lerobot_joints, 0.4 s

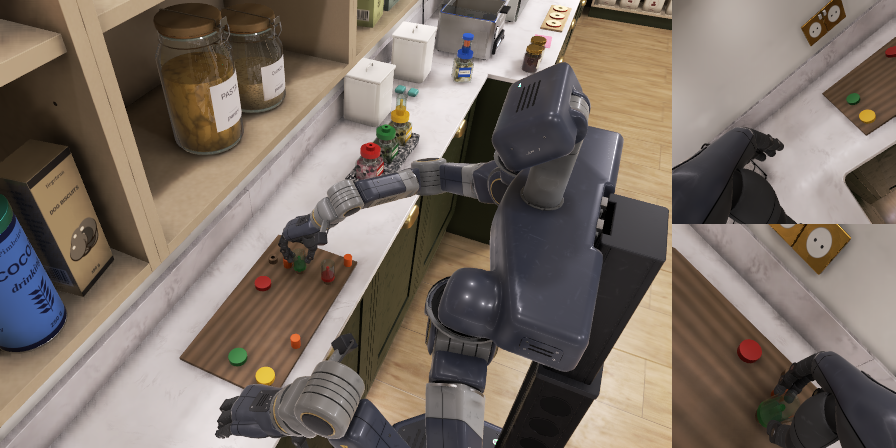R joints 26 61 -77 96 32 -80 51, 533 -40 61, 0 0 -100, 98 19 0, 27, tips 15 26 124, 24 68 126, 6 68 125, -10 40 64, -21 40 58. L joints 103 71 -39 110 88 -107 -3, 299 458 259, 0 0 -100, -100 0 0, 96, tips 15 12 123, 21 -106 124, 4 -106 125, -13 -107 122, -28 -104 102. Torso joints 626. Base. Camera 37 760 1047, 32 -66 -68, -90 -44 0
{"right_j1.pos": 26.0, "right_j2.pos": 60.8, "right_j3.pos": -77.0, "right_j4.pos": 95.8, "right_j5.pos": 32.5, "right_j6.pos": -80.5, "right_j7.pos": 50.8, "right_grip.pos": 28, "right_thumb_x.pos": 14.8, "right_thumb_y.pos": 26.2, "right_thumb_z.pos": 124.0, "right_index_x.pos": 23.7, "right_index_y.pos": 67.8, "right_index_z.pos": 125.7, "right_middle_x.pos": 6.0, "right_middle_y.pos": 67.9, "right_middle_z.pos": 125.2, "right_ring_x.pos": -9.9, "right_ring_y.pos": 40.4, "right_ring_z.pos": 64.0, "right_little_x.pos": -21.0, "right_little_y.pos": 39.7, "right_little_z.pos": 57.9, "left_j1.pos": 102.9, "left_j2.pos": 71.2, "left_j3.pos": -38.7, "left_j4.pos": 110.2, "left_j5.pos": 88.0, "left_j6.pos": -106.7, "left_j7.pos": -2.5, "left_grip.pos": 100, "left_thumb_x.pos": 15.1, "left_thumb_y.pos": 12.0, "left_thumb_z.pos": 123.1, "left_index_x.pos": 21.1, "left_index_y.pos": -105.7, "left_index_z.pos": 124.2, "left_middle_x.pos": 4.0, "left_middle_y.pos": -106.2, "left_middle_z.pos": 125.3, "left_ring_x.pos": -12.5, "left_ring_y.pos": -106.9, "left_ring_z.pos": 121.5, "left_little_x.pos": -28.1, "left_little_y.pos": -104.4, "left_little_z.pos": 102.2, "t1.pos": 625.9, "forward.pos": 0.0, "left.pos": 0.0, "turn_left.pos": 0.0}

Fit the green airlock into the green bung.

{"right_j1.pos": 25.8, "right_j2.pos": 60.7, "right_j3.pos": -77.0, "right_j4.pos": 95.7, "right_j5.pos": 32.3, "right_j6.pos": -80.5, "right_j7.pos": 51.0, "right_grip.pos": 12, "right_thumb_x.pos": 15.9, "right_thumb_y.pos": 40.4, "right_thumb_z.pos": 120.4, "right_index_x.pos": 22.8, "right_index_y.pos": 60.3, "right_index_z.pos": 124.1, "right_middle_x.pos": 6.1, "right_middle_y.pos": 62.3, "right_middle_z.pos": 123.6, "right_ring_x.pos": -9.9, "right_ring_y.pos": 40.3, "right_ring_z.pos": 59.2, "right_little_x.pos": -20.4, "right_little_y.pos": 39.5, "right_little_z.pos": 54.8, "left_j1.pos": 102.9, "left_j2.pos": 71.2, "left_j3.pos": -38.7, "left_j4.pos": 110.2, "left_j5.pos": 88.0, "left_j6.pos": -106.7, "left_j7.pos": -2.5, "left_grip.pos": 100, "left_thumb_x.pos": 15.1, "left_thumb_y.pos": 12.0, "left_thumb_z.pos": 123.1, "left_index_x.pos": 21.1, "left_index_y.pos": -105.7, "left_index_z.pos": 124.2, "left_middle_x.pos": 4.0, "left_middle_y.pos": -106.2, "left_middle_z.pos": 125.3, "left_ring_x.pos": -12.5, "left_ring_y.pos": -106.9, "left_ring_z.pos": 121.5, "left_little_x.pos": -28.1, "left_little_y.pos": -104.4, "left_little_z.pos": 102.2, "t1.pos": 625.9, "forward.pos": 0.0, "left.pos": 0.0, "turn_left.pos": 0.0}
